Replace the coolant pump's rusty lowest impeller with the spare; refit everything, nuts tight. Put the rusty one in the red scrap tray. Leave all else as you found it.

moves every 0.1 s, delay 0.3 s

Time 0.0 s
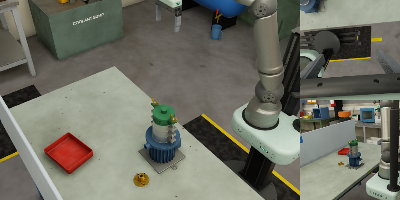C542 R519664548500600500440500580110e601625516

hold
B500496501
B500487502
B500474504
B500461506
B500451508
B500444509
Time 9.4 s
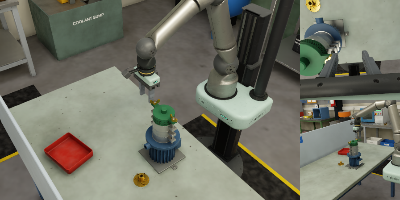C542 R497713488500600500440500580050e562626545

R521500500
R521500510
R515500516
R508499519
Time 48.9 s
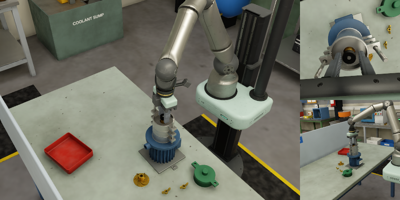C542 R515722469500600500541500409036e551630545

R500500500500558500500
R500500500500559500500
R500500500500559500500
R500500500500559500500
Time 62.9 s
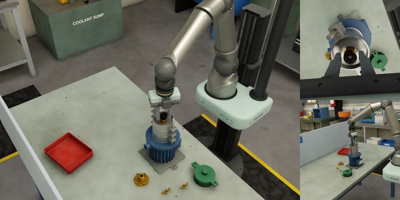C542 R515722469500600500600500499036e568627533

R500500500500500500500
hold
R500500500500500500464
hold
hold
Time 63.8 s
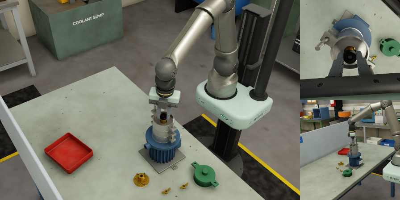C542 R515722469500600500598500479026e569627533

R500500500500443500500
R500500500500441500500
R500500500500441500500
R499500500500441500500
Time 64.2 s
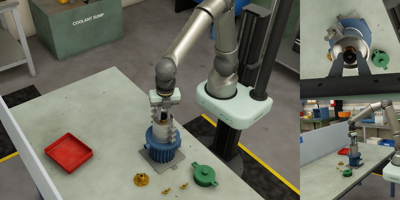C542 R515722469500600500593500537026e568627534

R499500500500441500500
R499500500500441500500e493501505
R499500500500441500500
R499500499500441500500
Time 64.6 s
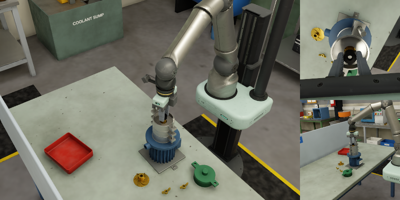C542 R515722469500600500540500592026e567627535

R499500499500441500500
R499500499500441500500
R499500499500441500500
R499500499500441500500
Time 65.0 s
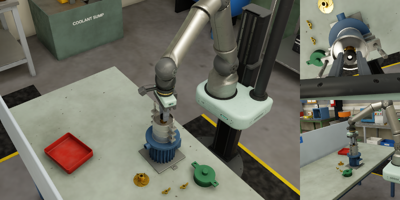C542 R515722470500600500453500588026e564627537

R499500499500441500500
R500500498500441500500e491501506
R500500498500441500500
R500500498500441500500
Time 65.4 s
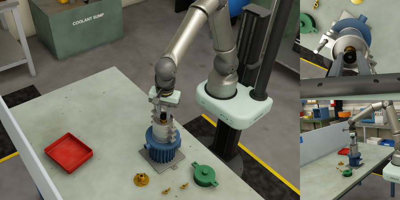C542 R515722470500600500402500519026e562627538

R500500499500441500500
R500500499500441500500
R501500499500441500500
R501500499500441500500
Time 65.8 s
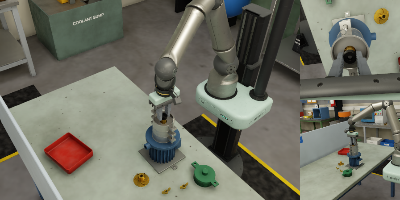C542 R515722470500600500431500427026e558628541

R501500499500441500500e488504509
R501500499500445500500
R501500500500466499500
R501500500500488499500
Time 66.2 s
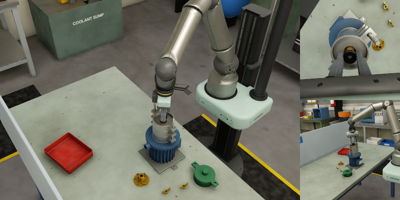C542 R515721469499600501502501400026e555629543

hold
hold
hold
R500498500
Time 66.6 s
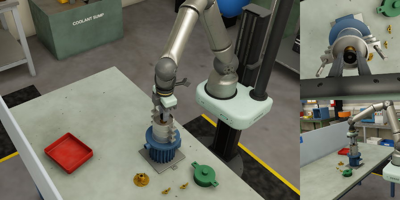C542 R515721469500600500543500410026e552630545

R500496500
R500494500
R500495500
R500497500
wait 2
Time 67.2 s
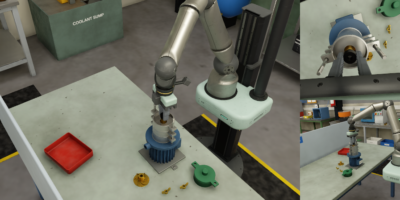C542 R515720469500600500543500410026e552630546

hold
R500493500
R500484501500501500500
R497475503500506500500
R491471508500511500500
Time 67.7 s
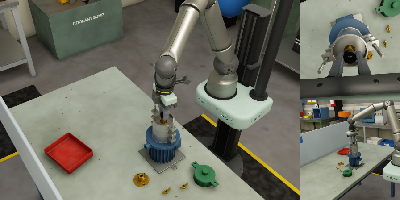C542 R515719469500600500543500410026e552630546

R481473516500517500500
R474478524500520500500
R469490529500523500500
R467502530500525500500
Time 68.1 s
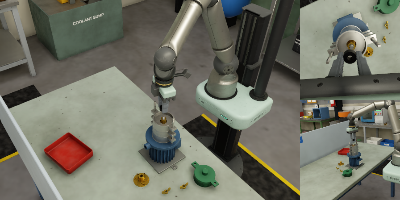C542 R512708472500600500532500405026e558627548

R467518529500527500500
R470531527500528500500
R475543523500528501500
R479552518501528501500
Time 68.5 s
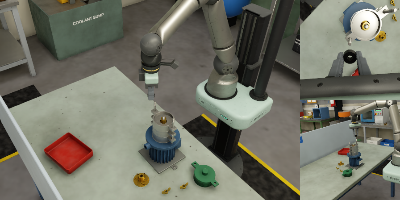C542 R498706484500600500496500400026e556627551

R484558514501527500500
R488561510500526500500
R493562507500524501500
R495562505500521501500
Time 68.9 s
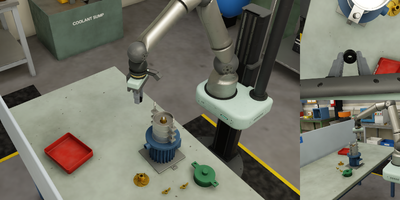C542 R488726494500600500454501411026e546632550

R497558503500518500500
R499552501500514500500
R500545500500507501500
R500538500
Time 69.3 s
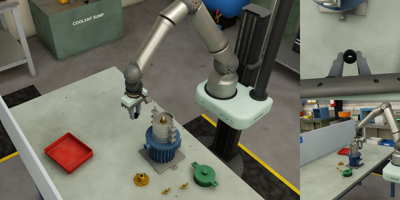C542 R485750496500600500429501430026e537638547

R500531500
R500524500
R500516500
R500510500
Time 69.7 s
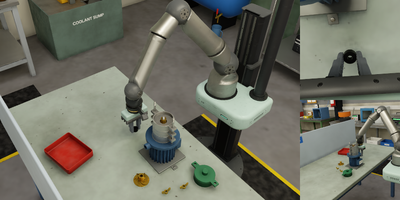C542 R484773497500600500420500439026e526648540

R500505500
hold
R500500500
hold
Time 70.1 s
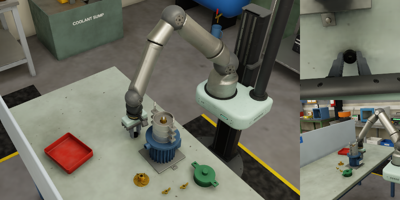C542 R484779497500600500421500439026e524650539

R500500500500500500518
hold
hold
hold
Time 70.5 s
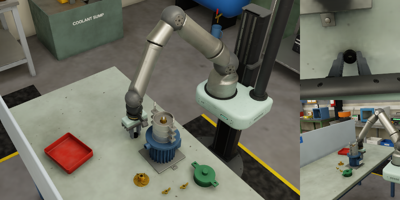C542 R484779497500600500421500439044e524650539

R500499500
R500493500
R500485500
R501475500
R500466500500500500540
R500455500500500500540
